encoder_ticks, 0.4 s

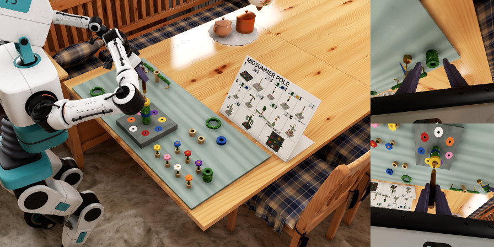R joints 115 40 -88 115 90 -89 69, 479 -130 290, 45 5 -89, -11 99 0, 15. L joints 91 60 -104 90 87 -43 8, 617 311 81, 51 -24 -82, 41 91 -1, 60. Torso joints 277. Base. Camera -152 -1432 1351, 40 62 -68, 84 -54 0
3356,2506,1051,3353,3069,1037,2830,15,3089,2733,863,3073,3036,1561,2139,60,277,0,0,2048

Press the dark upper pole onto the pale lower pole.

3348,2511,1047,3364,3060,1043,2837,0,3089,2732,862,3074,3030,1562,2144,60,277,0,0,2048
